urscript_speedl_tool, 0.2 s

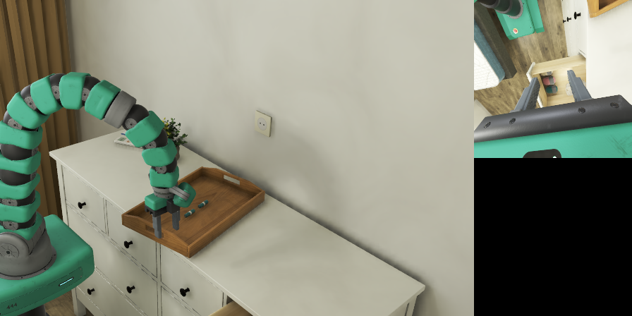R -157 930 1314, 3 100 -2, 72 0 69, 52. Camera 1152, 2 47 88, 100 -5 0

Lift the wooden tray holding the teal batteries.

speedl(in_tool([0.228, 0.058, 0.034, 0.00, -0.17, -0.08]), a=5)
rq_move(135)
